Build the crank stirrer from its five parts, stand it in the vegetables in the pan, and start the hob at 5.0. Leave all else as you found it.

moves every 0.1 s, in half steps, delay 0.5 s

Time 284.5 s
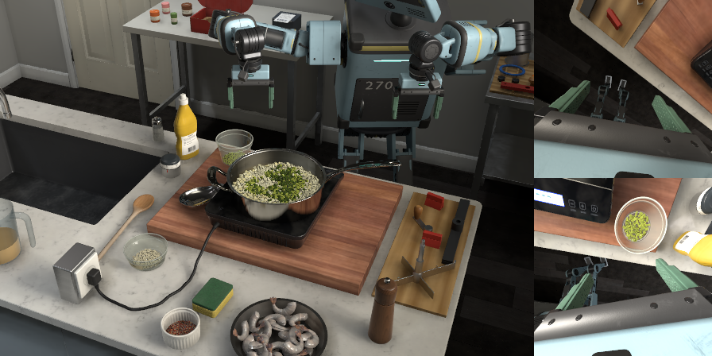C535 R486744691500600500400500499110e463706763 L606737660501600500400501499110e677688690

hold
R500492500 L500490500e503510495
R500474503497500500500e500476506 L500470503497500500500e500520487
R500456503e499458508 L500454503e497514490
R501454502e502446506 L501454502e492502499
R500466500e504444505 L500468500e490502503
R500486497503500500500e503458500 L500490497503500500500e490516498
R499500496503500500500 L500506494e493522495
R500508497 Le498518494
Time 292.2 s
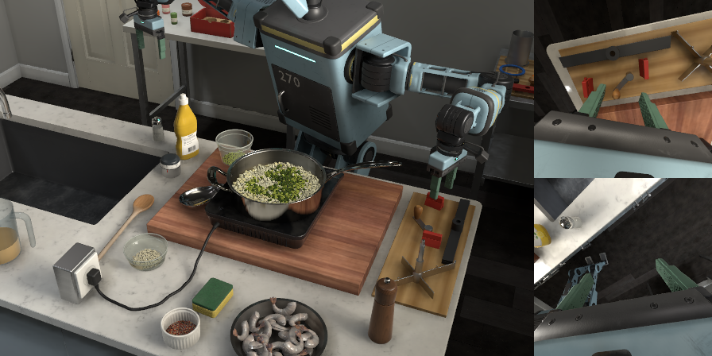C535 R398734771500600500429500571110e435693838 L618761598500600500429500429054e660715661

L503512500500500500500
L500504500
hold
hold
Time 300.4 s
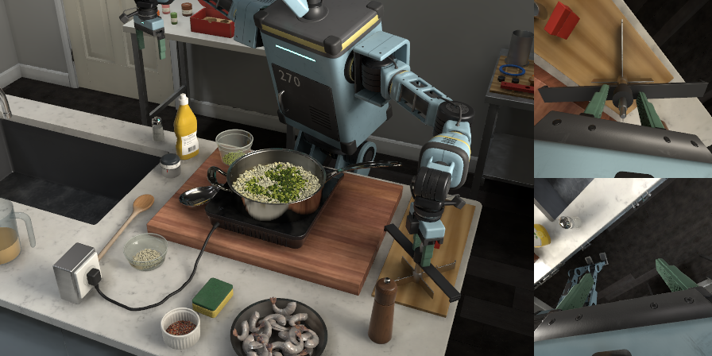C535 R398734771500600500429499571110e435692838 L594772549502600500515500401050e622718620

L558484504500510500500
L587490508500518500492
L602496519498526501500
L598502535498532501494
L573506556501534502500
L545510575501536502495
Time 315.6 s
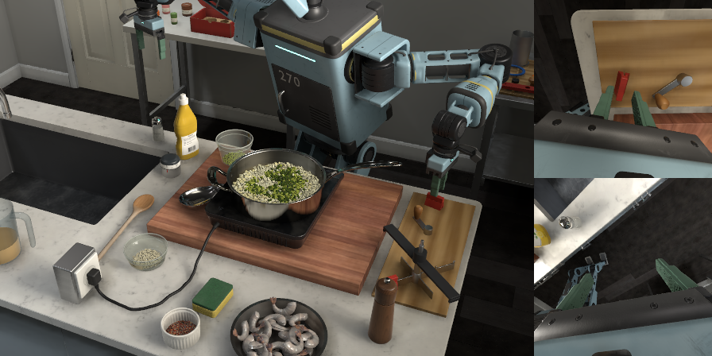C535 R398734771500600500429499571110e435692838 L622779626500600500440500420033e666707687

hold
L500500500500500500467
hold
hold
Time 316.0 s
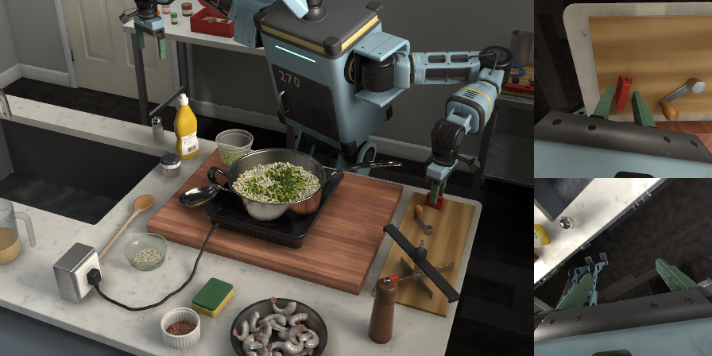C535 R398734771500600500429499571110e435693838 L622786627500600500440500420033e666709686

hold
hold
hold
hold
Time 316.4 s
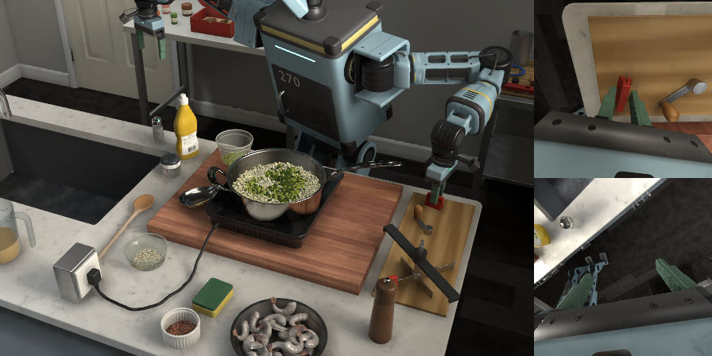C535 R398734771500600500429500571110e435693838 L622786627500600500440500420017e666709686

hold
L499494496500498500500
L498484488500496500500
L495466473501488502500
L495452454503480503500
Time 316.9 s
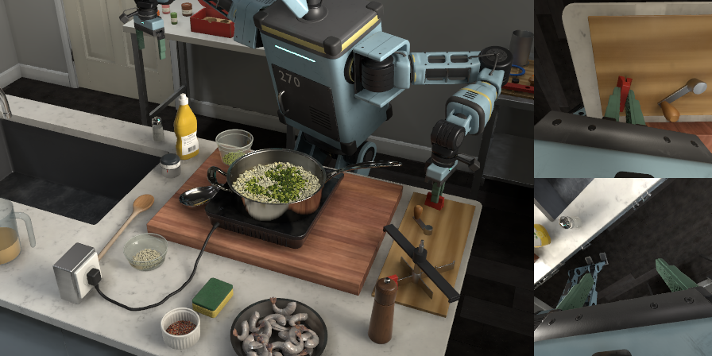C535 R398734771500600500429500571110e435693838 L622786627500600500440500420011e666709686

L494450434503472503500e493506451
L493458423503468503500e490510438
L490474414501464504500e484510428
L490490414501462504500e481510430
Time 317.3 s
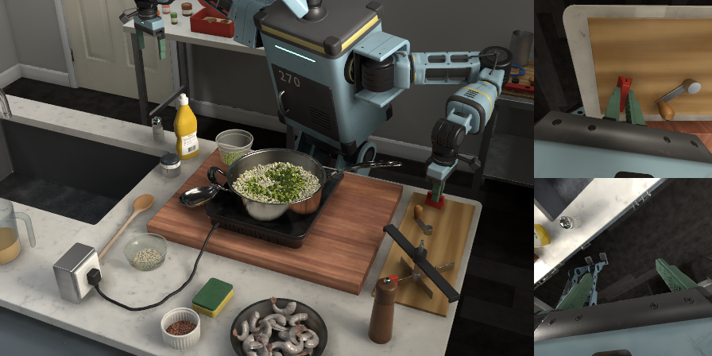C535 R398734771500600500429499571110e435693838 L622784625500600500442500418011e666708685

L490500414501462504500
L489502412501464504500
L491502411500464506500
L491504411498462504500
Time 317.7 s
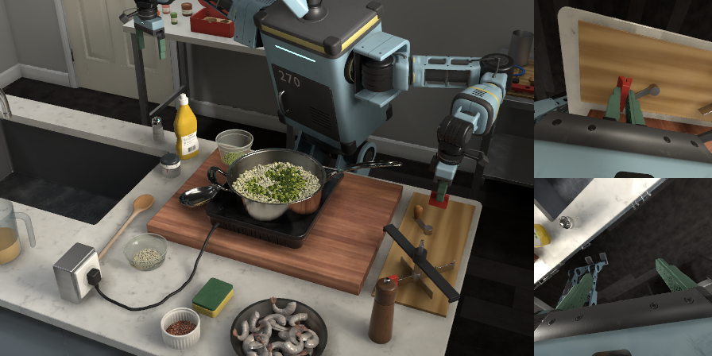C535 R398734771500600500429500571110e435693838 L620774610497600502461500408011e664709676

L492504413498462504500
L490506414498464504500
L490506414498464504500
L490504417498464504500
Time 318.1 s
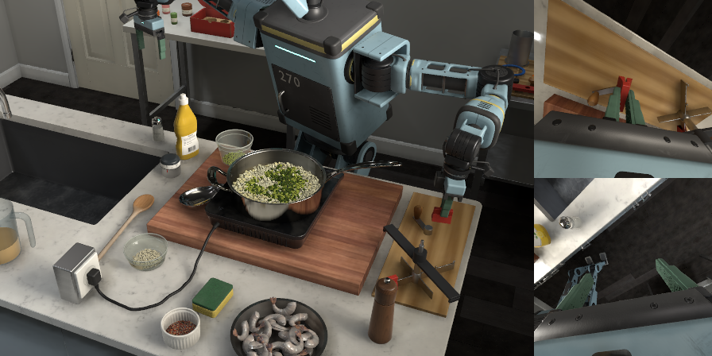C535 R398734771500600500429500571110e435693838 L618774591493600502488501401011e659711660

L492504428498470504500
L495506444498478501500
L499504467498486501500
L500502484498492501500
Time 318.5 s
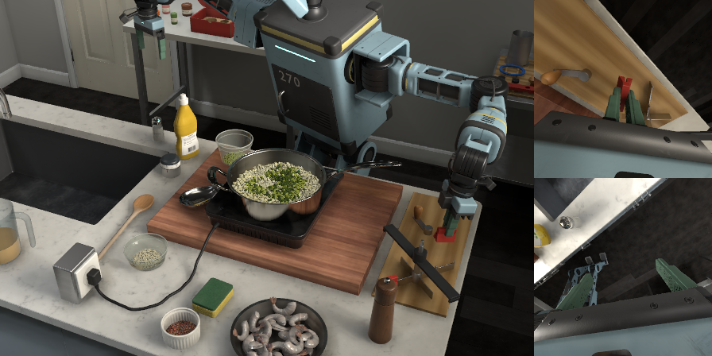C535 R398734771500600500429499571110e435693838 L616775573490599499516501401011e652713646

L500502494
hold
hold
hold
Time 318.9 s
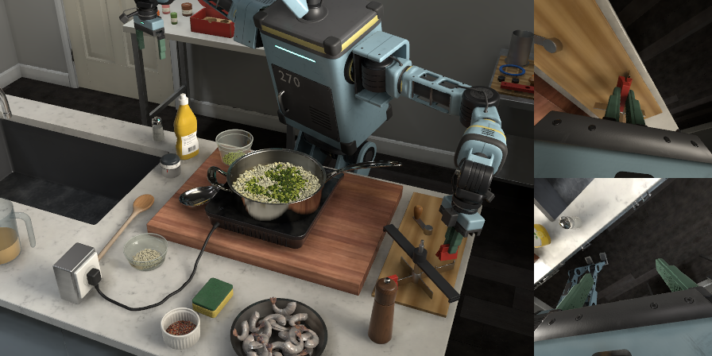C535 R398734771500600500429499571110e435693838 L614776559488599496536501407011e643715636

hold
hold
hold
L499502498
L497506497
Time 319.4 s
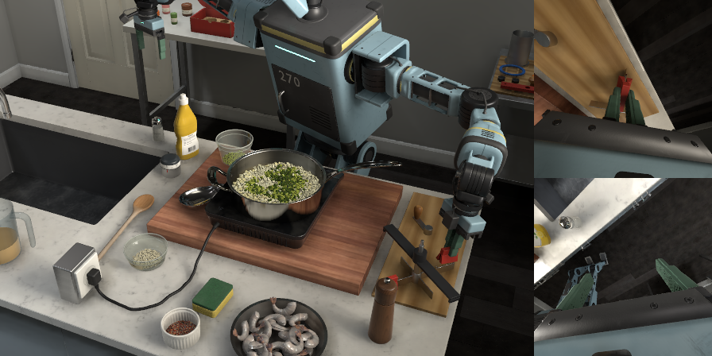C535 R398734771500600500429499571110e435693838 L614776557488599495538500407011e641715634

L495514497
L496520498
L496524498
L496526498
L496526498
L496522498
L500514500502500499500
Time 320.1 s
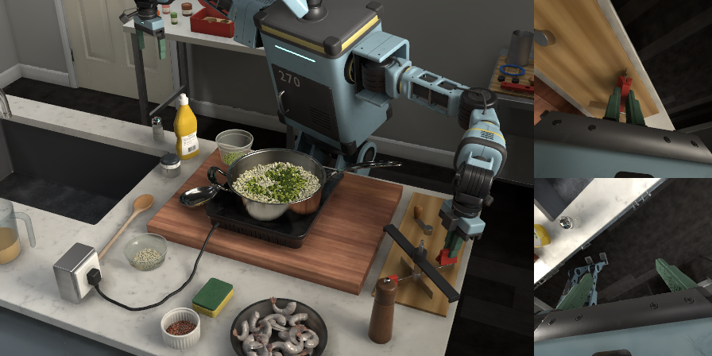C535 R398734771500600500429499571110e435693838 L614778557488599495538500407011e641716634

L504506502
L504502502502500493500
L504502502504500489500
L501502502506500485500
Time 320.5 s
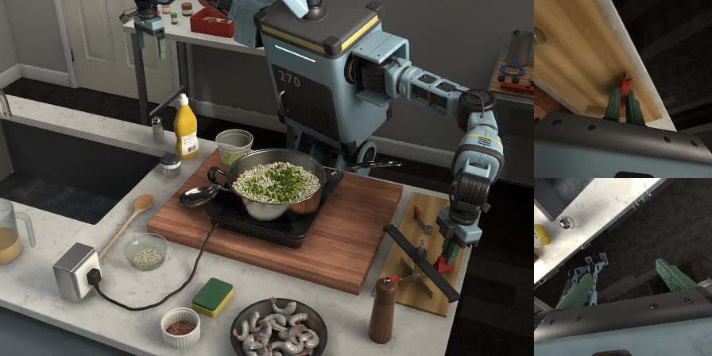C535 R398734771500600500429499571110e435693838 L613783557488599495538500407011e640716633

L501504502507500484500
L500508500
L500514500
L502520499500500500500
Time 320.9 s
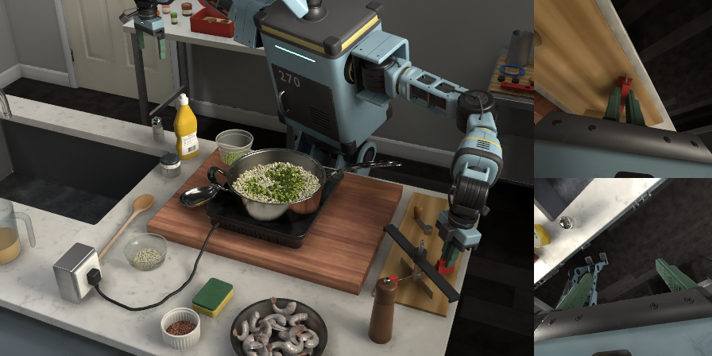C535 R398734771500600500429499571110e435693838 L613785557490599496538501407011e639717632

L502528499
L502528499502500499500
hold
hold
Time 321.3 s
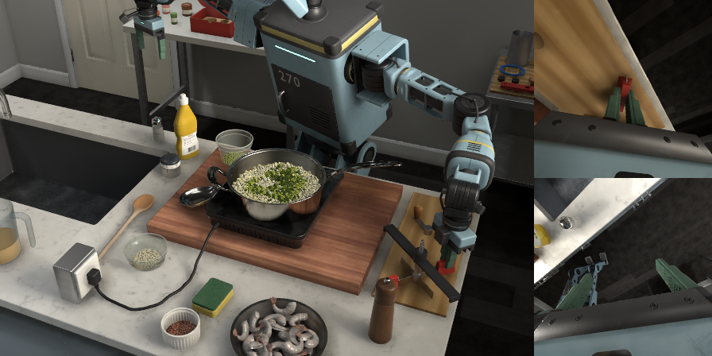C535 R398734771500600500429500571110e435693838 L613786557500600500538501407011e636718630

hold
L502518499
L502508499
L502500499
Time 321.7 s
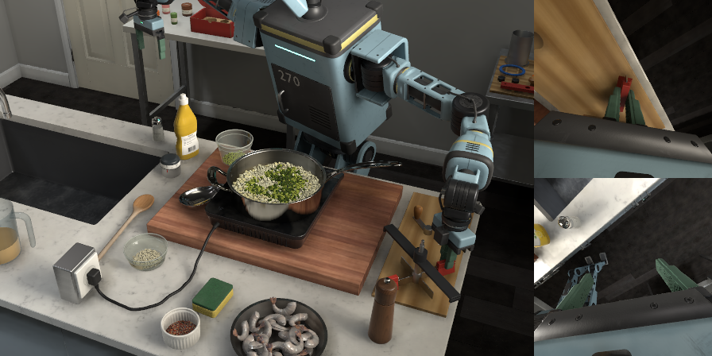C535 R398734772500600500429500571110e435692838 L613786557500600500538500407011e635718629

L502496499
L500494500
hold
hold
hold
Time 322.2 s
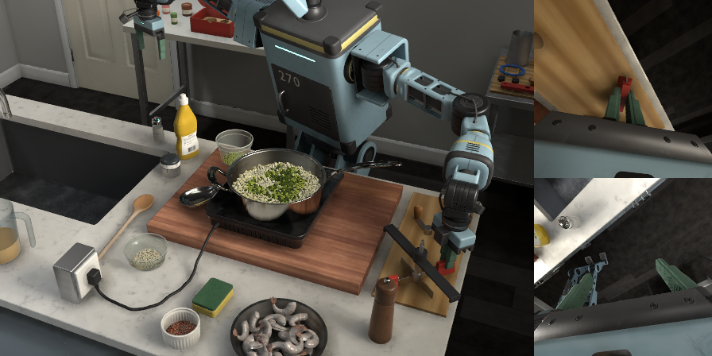C535 R398734772500600500429500571110e435693838 L613786557500600500538500407011e636718629

L500498500
hold
L500500500
L500502500500500503519
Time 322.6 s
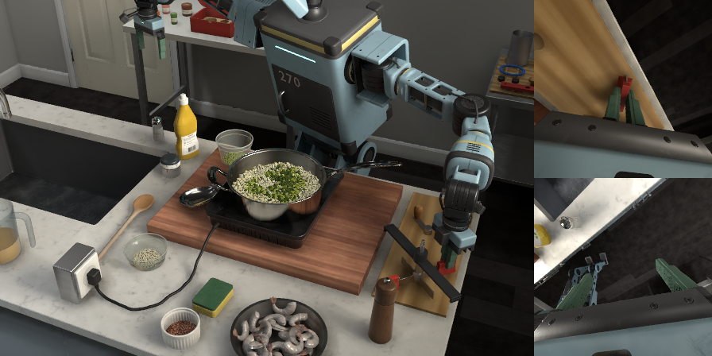C535 R398734771499600500429499571110e435693838 L614786557501600501538501407011e636718629

hold
hold
hold
hold
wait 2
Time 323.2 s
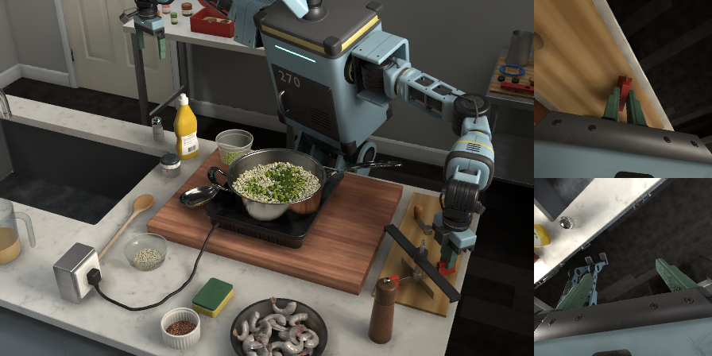C535 R398734771499600500429499571110e435693838 L614786557500600501538501407021e636718629

L500494500
L498484501
L500472506
L500466513500502500504
L499474533500506500500
L495488556500510500504
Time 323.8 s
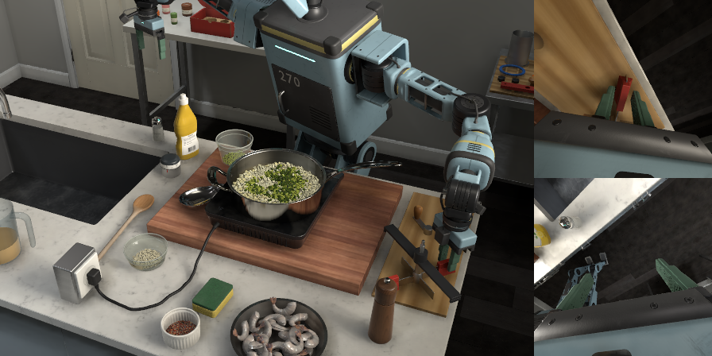C535 R398734771500600500429500571110e435693838 L614786557500600501538501407030e636718629

L494498580500516500500e555494553
L493500597500518500505e557494565
L492500603500520500500
L494502605502520499503
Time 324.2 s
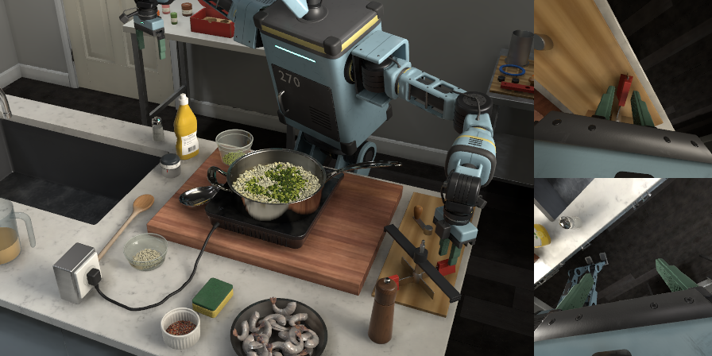C535 R398734771500600500429499571110e435693838 L614781558500600501537501407034e638717631

L492500587500516500500
L495502569501512502500
L499500543501508502500
L498500520
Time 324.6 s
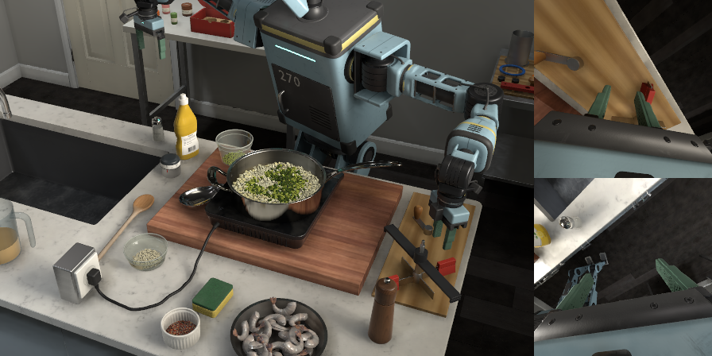C535 R398734771499600500429499571110e435692838 L612779574500600500528500404043e648715642

hold
hold
hold
hold
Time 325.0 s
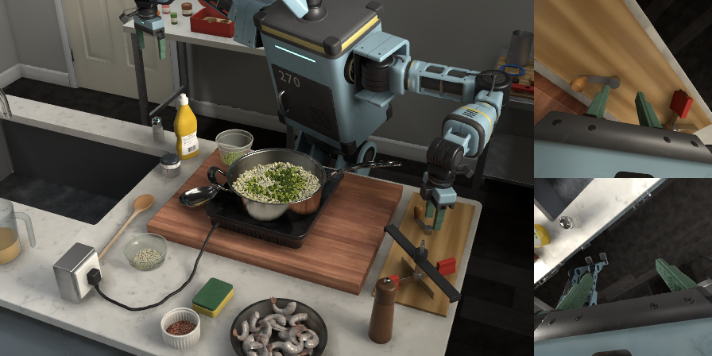C535 R398734771500600500429500571110e435693838 L611779593500600500516500401046e656711654

hold
hold
hold
L500504500
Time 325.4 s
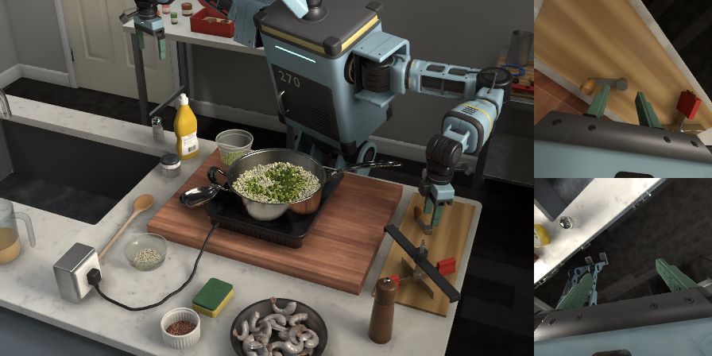C535 R398734771500600500429499571110e435693838 L611779595500600500514500401046e657711656

L500510500
L501522502e499508496
L500534503
L498540501
L500540503
L500526500
L500514500
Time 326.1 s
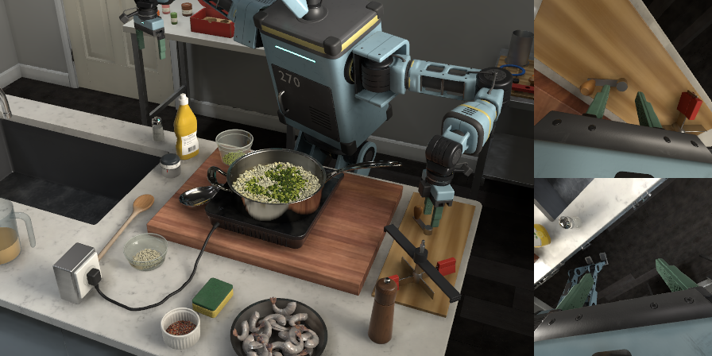C535 R398734771500600500429499571110e435693838 L611780595500600500514500401046e657711656

L500506500
hold
hold
L500498500500500500460
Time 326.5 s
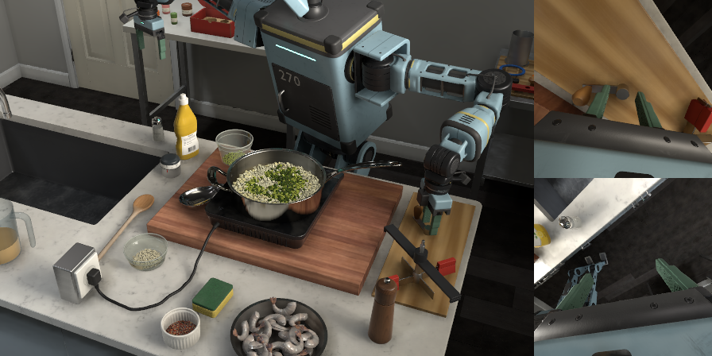C535 R398734771500600500429499571110e435692838 L611788596500600500514500401046e657712655

L500498500500500500460
L500500500500500500460
L500500500500500500472
hold
